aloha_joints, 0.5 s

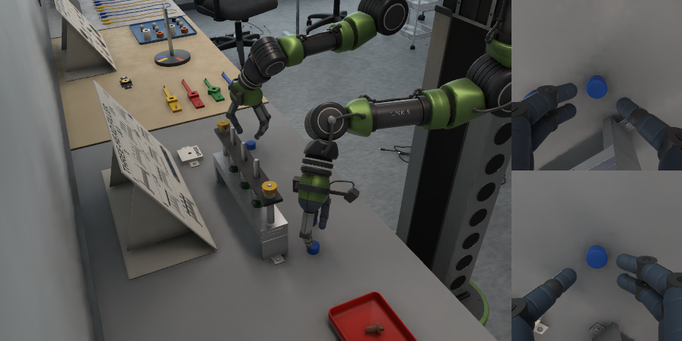R joints -2 -15 104 -31 -64 -123, 407 -256 858, -1 2 -100, -69 72 2, 40, tips 0 -29 145, 12 28 146, -12 28 147. L joints -16 -7 97 -35 -71 -114, 446 174 858, -2 -2 -100, 72 69 -2, 40, tips 0 29 146, 12 -28 147, -12 -28 146. Torso joints 759. Base. Camera 817 795 1549, -30 -75 -59, -91 40 -5
[-0.281, -0.129, 1.691, -0.607, -1.244, -1.993, 0.32, 0.000, 0.029, 0.146, 0.012, -0.028, 0.147, -0.012, -0.028, 0.146, -0.042, -0.263, 1.811, -0.545, -1.124, -2.155, 0.32, 0.000, -0.029, 0.145, 0.012, 0.028, 0.146, -0.012, 0.028, 0.147, 0.759, 0.000, 0.000, 0.000]

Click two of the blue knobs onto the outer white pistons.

[-0.281, -0.127, 1.679, -0.610, -1.235, -1.987, 0.31, 0.000, 0.029, 0.146, 0.012, -0.028, 0.147, -0.012, -0.028, 0.146, -0.039, -0.265, 1.806, -0.542, -1.116, -2.160, 0.32, 0.000, -0.030, 0.145, 0.012, 0.028, 0.146, -0.012, 0.028, 0.147, 0.759, 0.000, 0.000, 0.000]
